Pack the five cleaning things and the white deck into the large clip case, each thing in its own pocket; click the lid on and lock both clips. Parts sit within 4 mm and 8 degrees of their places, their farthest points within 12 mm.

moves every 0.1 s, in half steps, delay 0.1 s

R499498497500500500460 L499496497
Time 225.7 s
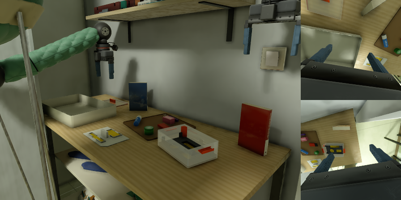C515 R581510403500600500568500427110e595472278 L442542520500600500568500427110e345529450

R496510500500500500460
R487528505500500500460
R475550511500500500472
R468568516
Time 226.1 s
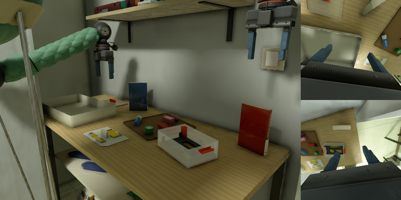C515 R577518405500600499569500427054e594475280 L441542520500600500568500427110e345529450

R462584520
R461586522
R456586524
R451582526
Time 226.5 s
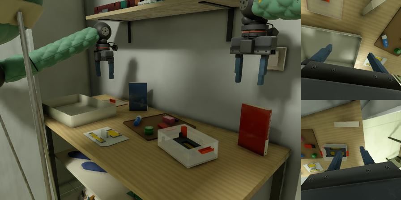C515 R568538411500600499569500427054e590484285 L441542520500600500568500427110e345529450

R441578533
R437566537e470552552
R426556541e467552558
R423546544e467544562
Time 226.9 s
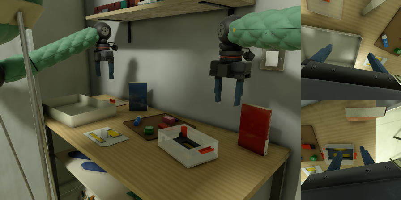C515 R554552419500600499569500427054e584495295 L441542521500600500568500427110e345529450

R422536546e468538567
R414532549e463540571
R414528549
R417526548
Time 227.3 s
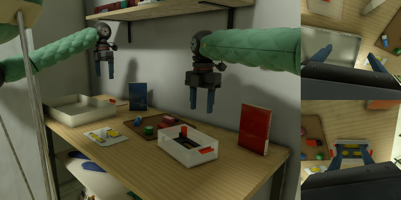C515 R538559429500600499568499427054e577503309 L441542521500600500568500427110e345529450

R413526551
R416528550e452534572
R419526549e450534567
R417528548e449530569
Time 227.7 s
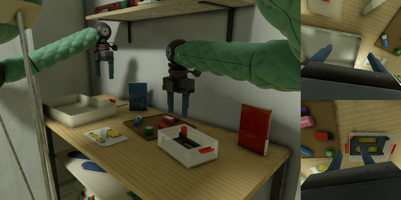C515 R519565441500600499568499427054e567509324 L441542521500600500568500427110e345529450

R418528546e447526568
R428526542e449522560
R438526535
R447530529
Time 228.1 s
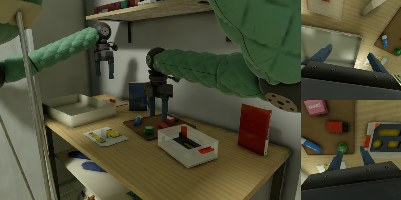C515 R503572451500600499568499427054e556514337 L441542521500600500568500427110e345529450

R465528519
R477528512
R487520505
hold
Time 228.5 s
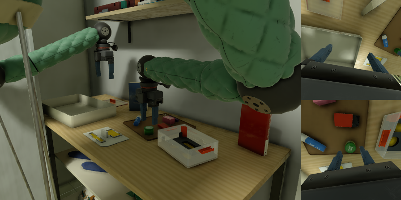C515 R497579454500600499568499427054e552517341 L441542520500600500568500427110e345529450

hold
hold
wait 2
R500494496
hold
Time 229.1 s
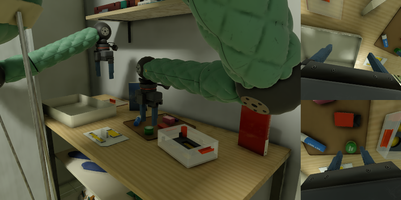C515 R497578454500600500569500427054e552517341 L441542520500600500568500427110e345529450

R500496496
hold
hold
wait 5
R501518498
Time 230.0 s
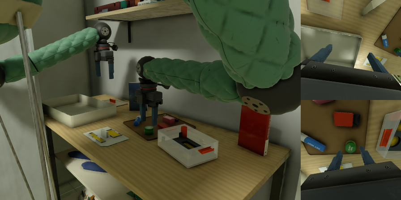C515 R497578454500600500568500427054e552517341 L441542520500600500568500427110e345529450

R502538501503500499500e481514502
R500540500
R501528498
R500514496
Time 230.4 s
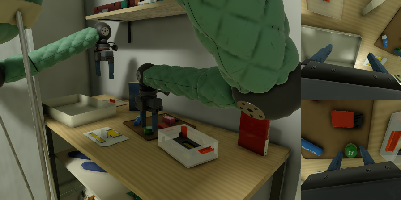C515 R497587454500600500569500427054e550519340 L441542520500600500568500427110e345529450

hold
hold
R501498498500500500479
hold
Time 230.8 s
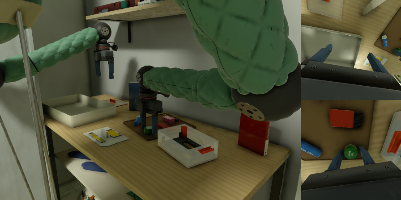C515 R497587454500600500569500427051e549519340 L441542520500600500568500427110e345529450

hold
hold
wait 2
R502474496500504500505
R503448493500512500500
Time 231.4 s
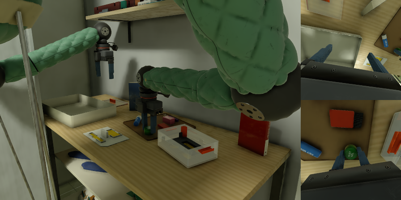C515 R497586454500600500568500426038e550519340 L441542520500600500568500427110e345529450

R513426482500530500500e510498487
R522420466500546500500e511506470
R536430444500556500500e516512450
R550446428500560500500e518514431
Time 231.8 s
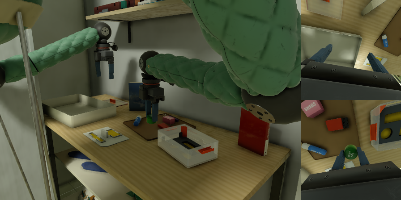C515 R502570447501600501541500409038e554520331 L441542520500600500568500427110e345529450

R560468417500562500500e514518416
R561490414500562500500e508522409
R556516420500560500500e500526412
R546536433500554500500e490524425
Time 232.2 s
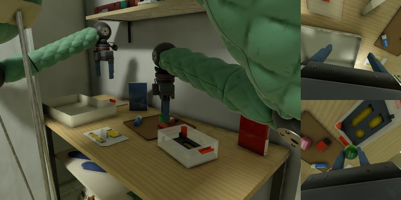C515 R515568430500600501496501400038e556524311 L441542520500600500568500427110e345529450

R531548455498540499500e484522449
R519554473500528500500
R508550486500514500500
R503540493
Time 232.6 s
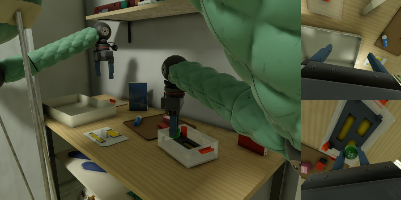C515 R520579423500600500473500404038e553528301 L441542521500600500568500427110e345529450

R502518496
hold
hold
R499496497500502500500
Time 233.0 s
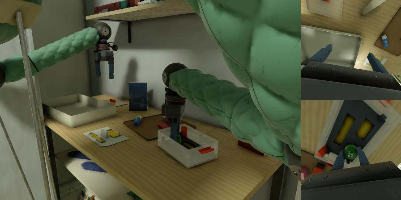C515 R520582423500600500473500404038e552529301 L441542520500600500568500427110e345529450

hold
R498498499
hold
hold
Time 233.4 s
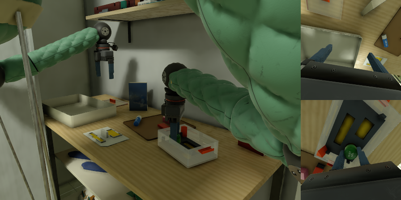C515 R520582423500600500473500404038e552529301 L441542520500600500568500427110e345529450

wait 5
R499498497500500496500
R498500499498500490500
R498500499497500488500
R498500499497500488500e511488525
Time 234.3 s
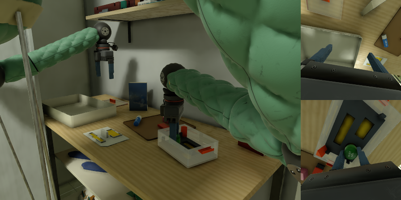C515 R520583423506600498473500404038e552529303 L441542520500600500568500427110e345529450

R498500499499500488500e518482528
R498500499499500488500e518480528
R496500498496500489500e515482529
R496500498496500489500e513484530
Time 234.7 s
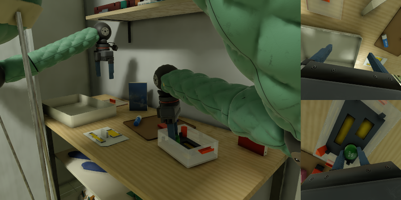C515 R519583423515599496473500404038e556525308 L441542520500600500568500427110e345529450

R498504499e513484524
R499508497e512484517
R499508497e514484513
R499508497e511488514
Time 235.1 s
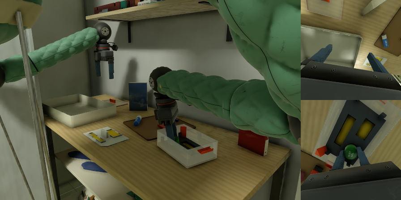C515 R519585423518598495473500404038e559521310 L441542520500600500568500427110e345529450

R499508497e506494511
hold
hold
hold
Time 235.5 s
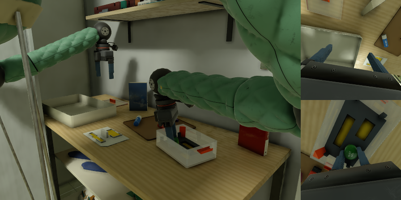C515 R519586423517598495473500404038e560520311 L441542520500600500568500427110e345529450

R503500499503500499509
R501500498
R498500499
R496500498
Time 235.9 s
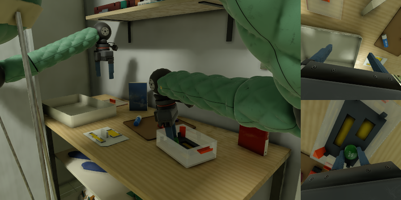C515 R519586423517598495473500404038e560520311 L441542520500600500568500427110e345529450

R496502498
hold
hold
R499484497500500500505
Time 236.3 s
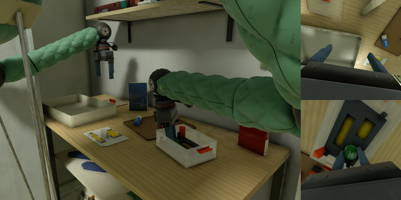C515 R518586423517598495473500404038e560520311 L441542520500600500568500427110e345529450

R499470497502500501500
R498472499506500511500
R496484498507500523500
R499490497507500527500
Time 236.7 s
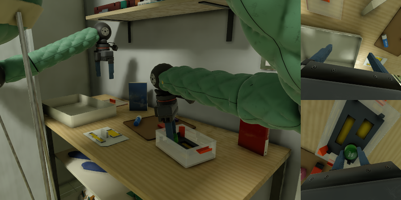C515 R518581424507600499473500404038e562519308 L441542520500600500568500427110e345529450

R499490497507500527500
R499494497505500518500
hold
hold
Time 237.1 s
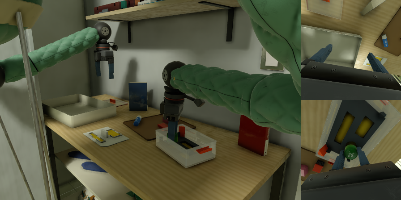C515 R518581424496600502473500404038e563520304 L441542520500600500568500427110e345529450

R499496497500500500505
hold
hold
hold
hold
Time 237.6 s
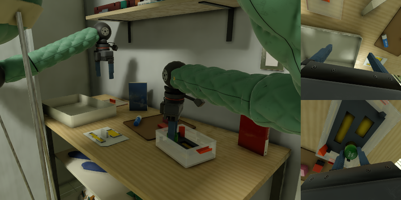C515 R518581423496600501473500404038e563520304 L441542520500600500568500427110e345529450

hold
R498510499
R496520498
R497518497
R499512497
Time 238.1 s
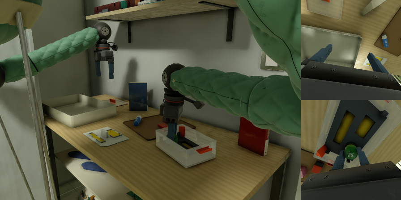C515 R517584423496600501473500404038e562520304 L441542520500600500568500427110e345529450

R501508498
R501508498
R501508498
hold
